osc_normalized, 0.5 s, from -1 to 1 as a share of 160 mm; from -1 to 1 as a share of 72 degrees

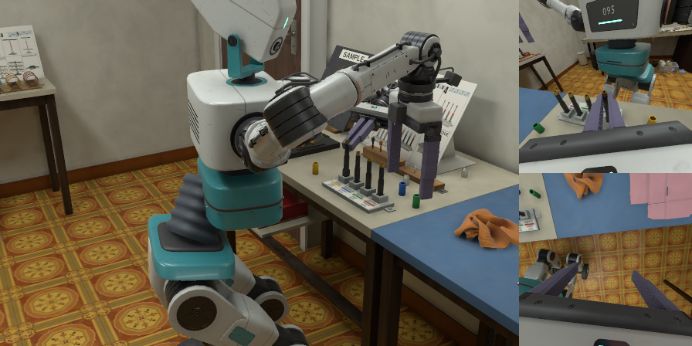R 306 -405 242, 0 0 -100, 0 -100 0, 128. L 394 114 125, -76 -53 -39, -58 82 1, 11. Base. Camera -241 -1393 718, 22 90 -39, 97 -24 -2

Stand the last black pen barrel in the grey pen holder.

[0.000, 0.000, 0.000, 0.000, 0.000, 0.000, -1.00, -0.006, -0.009, -0.033, -0.003, -0.003, 0.001, 1.00, 0.000, 0.000, 0.000]
